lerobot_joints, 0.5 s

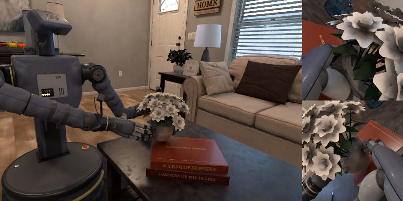R joints 94 2 -118 92 143 22 46, 464 272 167, -32 93 -17, 95 30 -13, 96, tips 15 -36 106, 20 130 107, 4 130 108, -13 131 104, -31 124 85. L joints -5 31 27 114 76 -52 51, 523 348 157, 49 -85 -19, -85 -51 9, 96, tips 14 7 124, 21 -110 122, 3 -110 124, -13 -106 122, -28 -103 103. Torso joints 294. Camera 1105 -159 484, -76 58 -27, 60 80 4
{"right_j1.pos": 93.9, "right_j2.pos": 1.9, "right_j3.pos": -117.7, "right_j4.pos": 92.4, "right_j5.pos": 143.4, "right_j6.pos": 22.4, "right_j7.pos": 45.9, "right_grip.pos": 100, "right_thumb_x.pos": 15.1, "right_thumb_y.pos": -36.5, "right_thumb_z.pos": 105.9, "right_index_x.pos": 20.3, "right_index_y.pos": 130.4, "right_index_z.pos": 106.8, "right_middle_x.pos": 3.9, "right_middle_y.pos": 129.8, "right_middle_z.pos": 108.5, "right_ring_x.pos": -12.7, "right_ring_y.pos": 131.1, "right_ring_z.pos": 104.2, "right_little_x.pos": -30.6, "right_little_y.pos": 123.9, "right_little_z.pos": 84.8, "left_j1.pos": -4.8, "left_j2.pos": 30.8, "left_j3.pos": 27.5, "left_j4.pos": 114.0, "left_j5.pos": 76.3, "left_j6.pos": -52.0, "left_j7.pos": 51.2, "left_grip.pos": 100, "left_thumb_x.pos": 14.3, "left_thumb_y.pos": 7.2, "left_thumb_z.pos": 124.4, "left_index_x.pos": 20.7, "left_index_y.pos": -110.2, "left_index_z.pos": 121.5, "left_middle_x.pos": 3.3, "left_middle_y.pos": -109.6, "left_middle_z.pos": 123.7, "left_ring_x.pos": -12.9, "left_ring_y.pos": -106.5, "left_ring_z.pos": 121.6, "left_little_x.pos": -27.9, "left_little_y.pos": -103.5, "left_little_z.pos": 102.7, "t1.pos": 293.6}

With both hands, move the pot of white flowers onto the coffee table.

{"right_j1.pos": 99.1, "right_j2.pos": 6.1, "right_j3.pos": -124.1, "right_j4.pos": 115.3, "right_j5.pos": 148.5, "right_j6.pos": 38.7, "right_j7.pos": 39.8, "right_grip.pos": 100, "right_thumb_x.pos": 15.1, "right_thumb_y.pos": -36.4, "right_thumb_z.pos": 105.9, "right_index_x.pos": 23.3, "right_index_y.pos": 126.4, "right_index_z.pos": 109.8, "right_middle_x.pos": 3.9, "right_middle_y.pos": 130.8, "right_middle_z.pos": 108.5, "right_ring_x.pos": -12.6, "right_ring_y.pos": 131.1, "right_ring_z.pos": 104.1, "right_little_x.pos": -31.0, "right_little_y.pos": 124.8, "right_little_z.pos": 83.5, "left_j1.pos": -21.8, "left_j2.pos": 21.9, "left_j3.pos": 34.4, "left_j4.pos": 133.3, "left_j5.pos": 75.5, "left_j6.pos": -51.8, "left_j7.pos": 52.8, "left_grip.pos": 91, "left_thumb_x.pos": 15.4, "left_thumb_y.pos": -23.5, "left_thumb_z.pos": 127.6, "left_index_x.pos": 20.7, "left_index_y.pos": -91.2, "left_index_z.pos": 126.5, "left_middle_x.pos": 3.7, "left_middle_y.pos": -96.1, "left_middle_z.pos": 125.7, "left_ring_x.pos": -11.9, "left_ring_y.pos": -99.5, "left_ring_z.pos": 123.6, "left_little_x.pos": -27.9, "left_little_y.pos": -103.6, "left_little_z.pos": 103.1, "t1.pos": 292.4}
